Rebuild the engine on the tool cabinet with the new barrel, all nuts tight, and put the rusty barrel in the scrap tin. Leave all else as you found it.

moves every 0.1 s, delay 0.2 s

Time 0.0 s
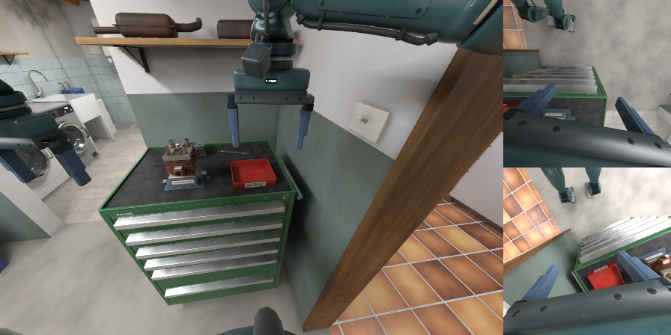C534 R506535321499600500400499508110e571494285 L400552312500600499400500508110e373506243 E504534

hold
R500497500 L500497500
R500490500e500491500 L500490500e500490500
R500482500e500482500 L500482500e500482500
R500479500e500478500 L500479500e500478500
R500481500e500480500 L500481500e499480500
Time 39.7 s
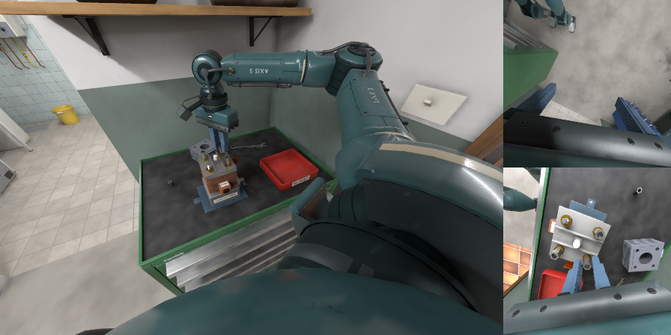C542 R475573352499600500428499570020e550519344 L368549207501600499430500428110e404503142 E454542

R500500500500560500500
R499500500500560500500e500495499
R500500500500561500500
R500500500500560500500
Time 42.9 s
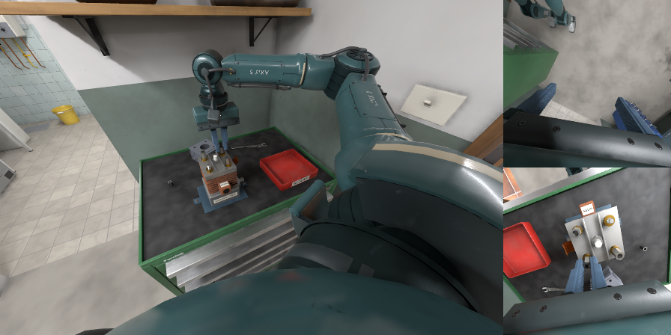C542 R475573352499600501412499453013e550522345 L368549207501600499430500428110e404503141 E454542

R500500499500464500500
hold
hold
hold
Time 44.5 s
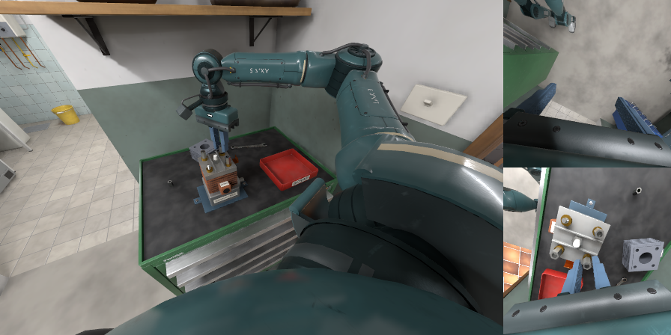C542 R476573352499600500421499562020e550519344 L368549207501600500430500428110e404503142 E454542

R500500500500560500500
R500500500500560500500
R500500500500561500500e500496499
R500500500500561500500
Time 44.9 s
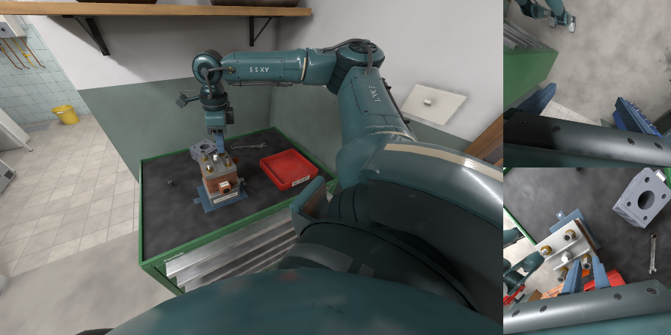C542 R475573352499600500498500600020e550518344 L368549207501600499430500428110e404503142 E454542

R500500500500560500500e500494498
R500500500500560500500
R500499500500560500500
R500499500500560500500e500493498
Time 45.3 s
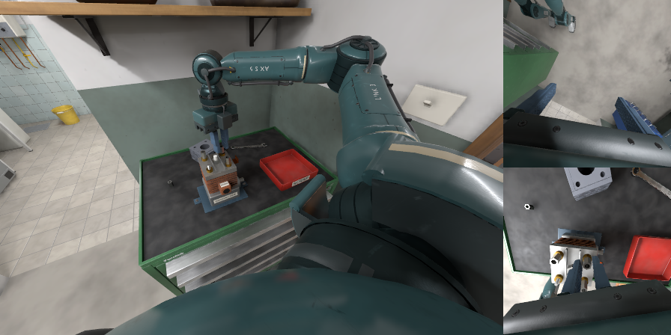C542 R475573352499600500577501564020e550516343 L368549207501600499430500428110e404503142 E454542

R500500500500560500500
R500500500500552500489
R500500500500511500500
R500500500500466500500
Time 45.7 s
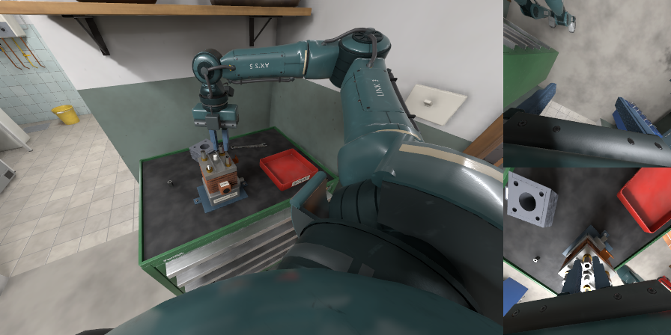C542 R475572352499600500598501480020e550514343 L368549207501600500430500428110e404503142 E454542

R500500500500444500494e500503501
R500500500500440500500
R500500500500440500500
R500500500500439500504
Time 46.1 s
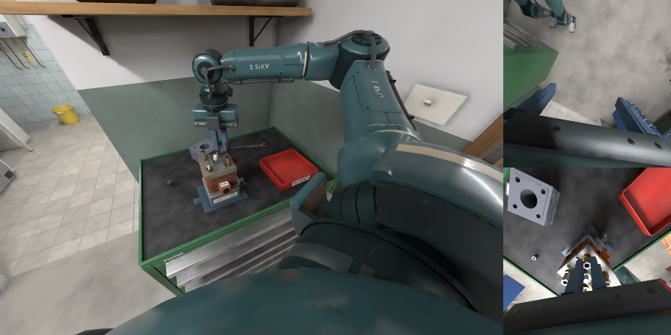C542 R475572352499600500600501506013e550515343 L368549207501600499430500428110e404503142 E454542

R500500500500439500500e499503501
R500500500500440500500
R500500500500440500500
R499500500500440500500e499503501
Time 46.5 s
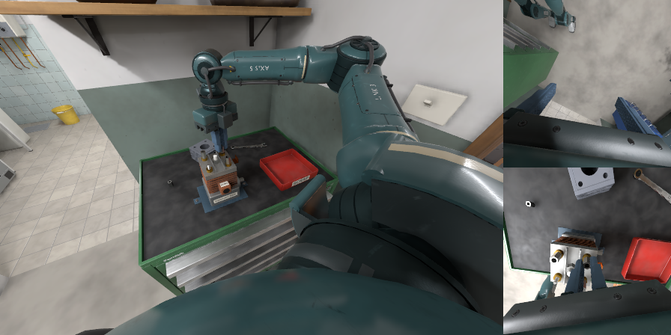C542 R476572352499600500558500582013e550517344 L368549207501600499430500428110e404503142 E454542

R499500500500440500500
R499500500500440501500
R500500500500439501500e501502500
R500500500500439500500
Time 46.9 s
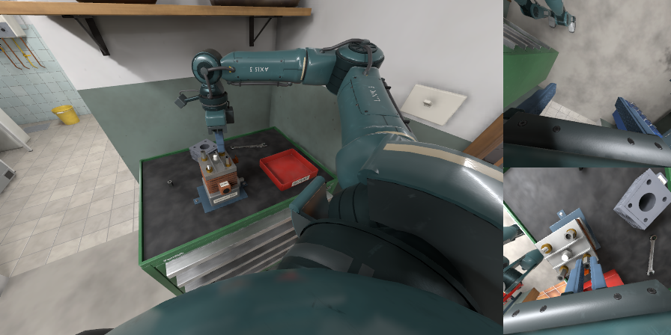C542 R475572352499600500473500596013e550518344 L368549207501600500430500428110e404503142 E454542

R499500500500440500500
R499500500500440500500
R499500500500440500500e500503501
R500500500500440500500
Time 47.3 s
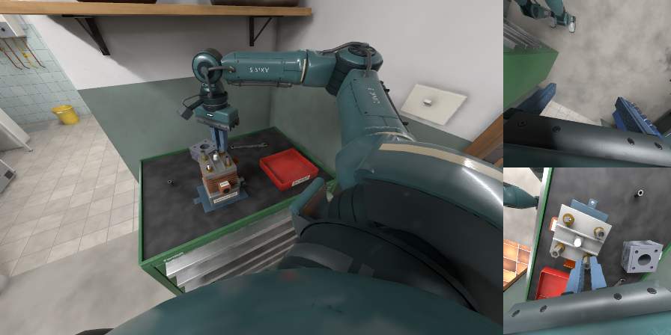C542 R476572352499600500408499538013e550520344 L368549207501600500430500428110e404503142 E454542

R499500500500440501500e501501500
R499500500500439500500
R499500500500439500500
R499500500500444501500
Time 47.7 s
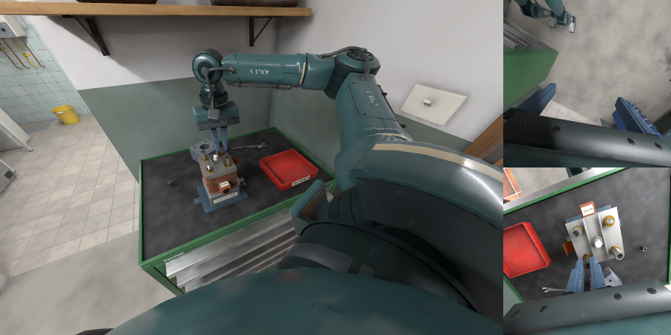C542 R476572352499600500412499453012e550521345 L368549207501600499430500428110e404503142 E454542

R499500500500465501500e501501500
R499500500500487500500
hold
hold
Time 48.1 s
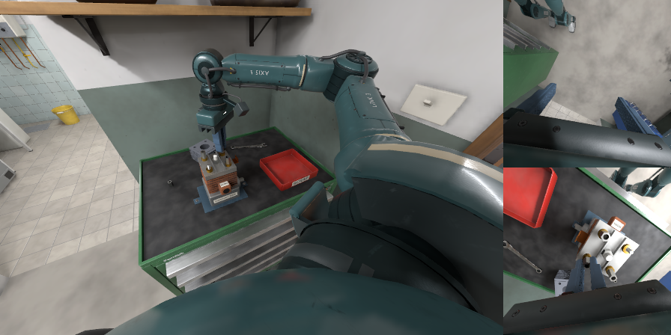C542 R476572352499600500468500405012e550523345 L368549207501600499430500428110e404503142 E454542

R499500500500525500510
R499500500500550500508
R500500500500560500500e501496499
R500500500500560500500
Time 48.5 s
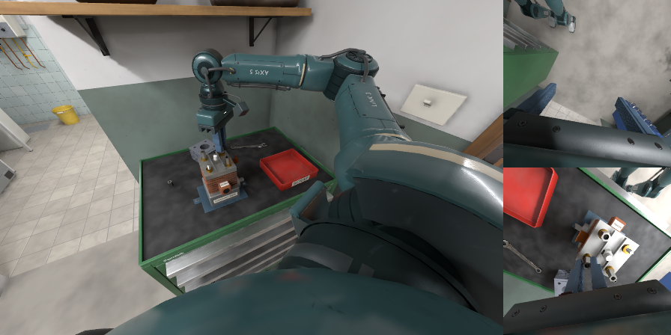C542 R475572352499600500447500415022e550522345 L368549207501600499430500428110e404503142 E454542

R500500499500560500500
R500501500500560500500e501496499
R501501500500561500500
R501500500500560500500
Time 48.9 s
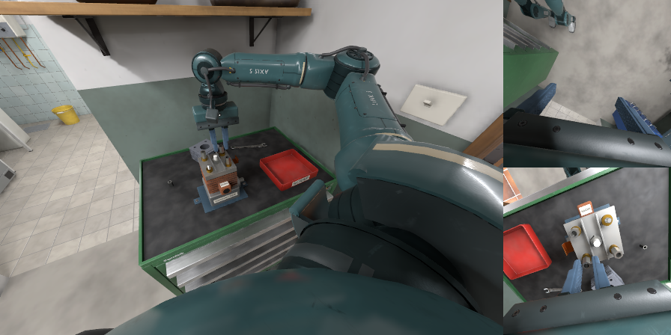C542 R475572352499600500403499476020e550521345 L368549207501600500430500428110e404503142 E454542

R500500500500560500500e501496499
R500500500500561500500
R500499500500561500500
R500500500500560500500e501497499
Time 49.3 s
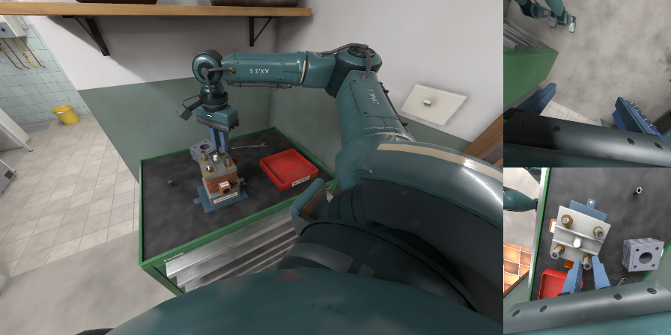C542 R476573352499600500421499561020e550520344 L368549207501600499430500428110e404503142 E454542

R500500500500560500500
R500500500500561500500e500494498
R500500500500561500500
R500500500500560500500
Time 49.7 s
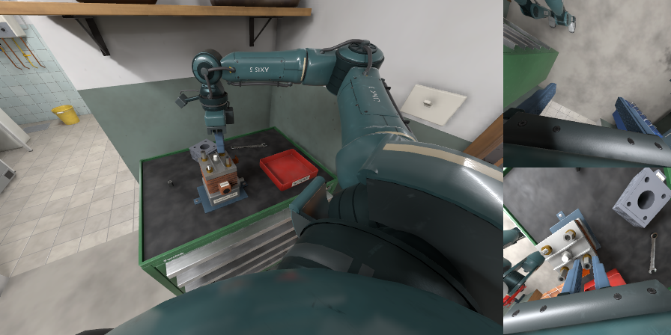C542 R475573352499600500498500600020e550518344 L368549207501600500430500428110e404503142 E454542

R500500500500560500500
R500500500500561500500e501493498
R500500500500560500500
R500499500500560500500
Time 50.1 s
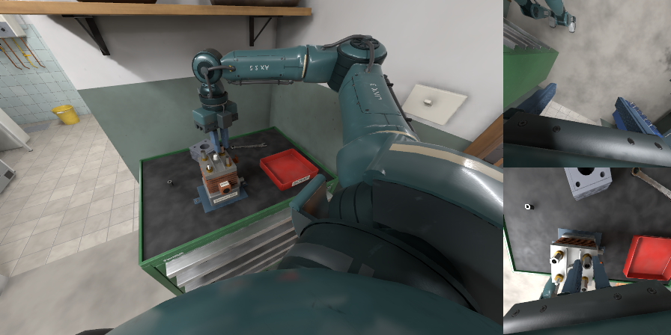C542 R475572352499600500577501563020e550517343 L368549207501600500430500428110e404503142 E454542

R500500500500560500500
R500500500500560500500e499494498
R500500500500560500500
R500500500500552500489
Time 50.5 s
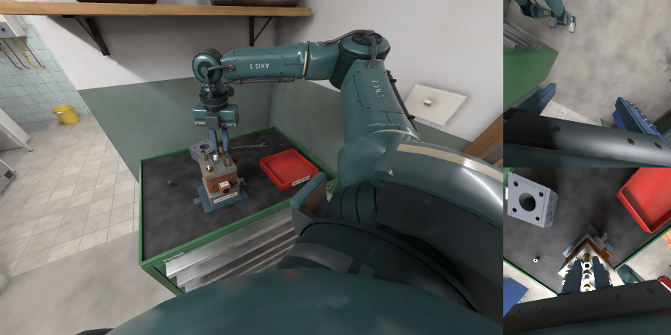C542 R475572352499600500598501479020e550515343 L368549207501600499430500428110e404503142 E454542

R500500500500511500500
R500500500500466500500
R500500500500444500500e500503501
R500500500500440500500
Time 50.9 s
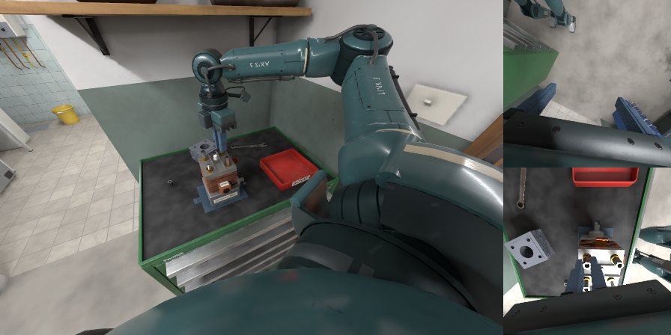C542 R475572352499600501569501428013e550513342 L368549207501600500430500428110e404503142 E454542

R500500500500440500496
R500500500500439500500e501503501
R500500500500439500500
R500500500500439500500
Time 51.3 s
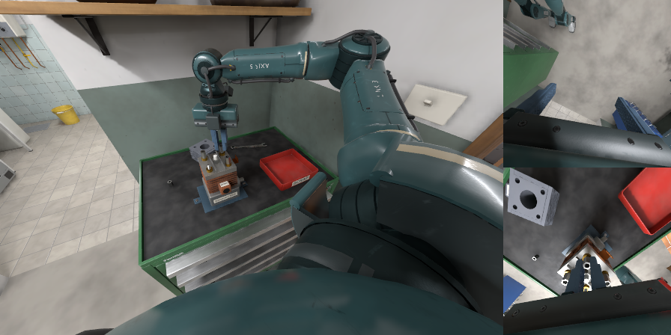C542 R475572352499600500600501505012e550515343 L368549207501600500430500428110e404503142 E454542

R500500500500440500500
R499500500501440500500e499503501
R499500500500440500500
R499500500500439500500
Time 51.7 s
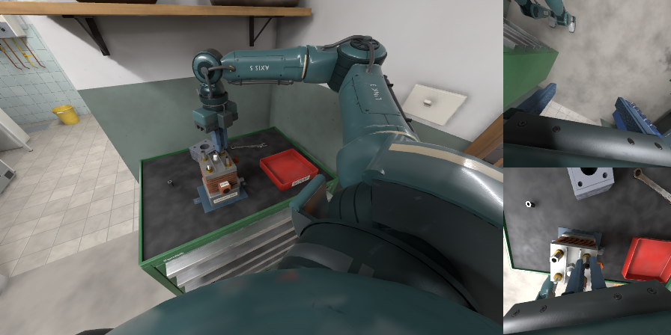C542 R476572352499600500558501581012e550517344 L368549207501600499430500428110e404503142 E454542

R499500500500439501500e501501500
R499500500500440501500
R499500500500440500500
R499500500500440500500
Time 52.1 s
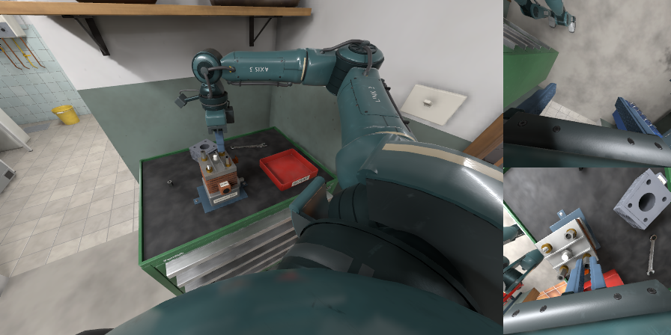C542 R476572352499600500473500596012e550518344 L368549207501600500430500428110e404503142 E454542

R499500499500440501500
R499500499500440501500e501501500
R500499500500440500500
R500499500500439500500
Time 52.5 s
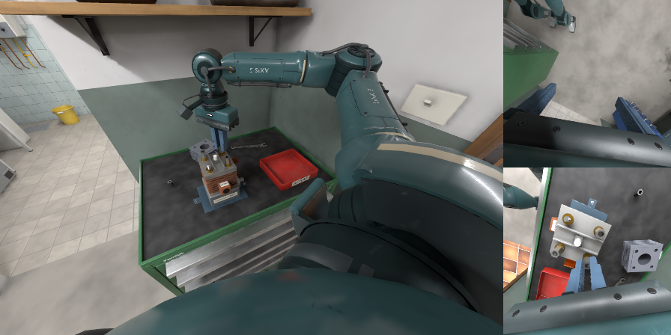C542 R475572352499600500408499539012e550520344 L368549207501600500430500428110e404503142 E454542

R500499500500439500500
R500498500500440500500e500500500
R500498499500440500500
R499498499500444500500
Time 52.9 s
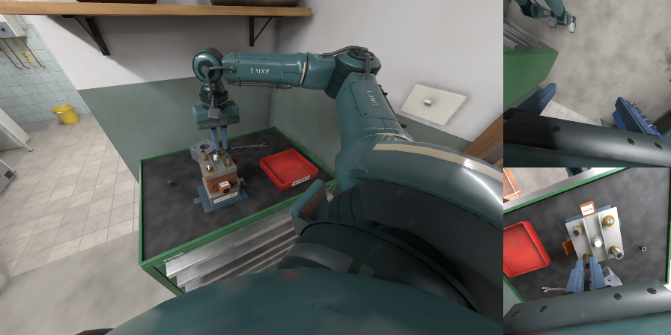C542 R476572352499600500412499452012e551522345 L368549207501600500430500428110e404503142 E454542

R500500500500464500500
hold
R500500500500498500500
hold
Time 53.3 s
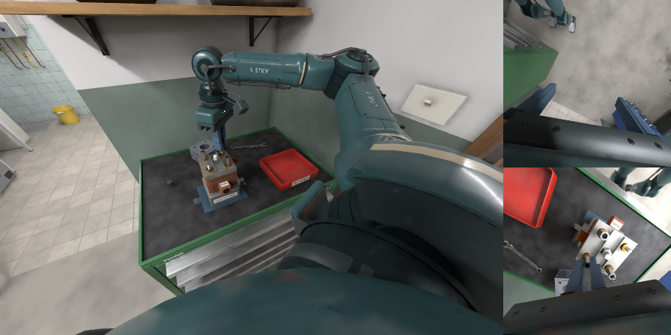C542 R475571352499600500468499405012e550522345 L368549207501600499430500428110e404503142 E454542

R500498500
R499488500500501500500
R497479501501505500500
R491479503501517500500
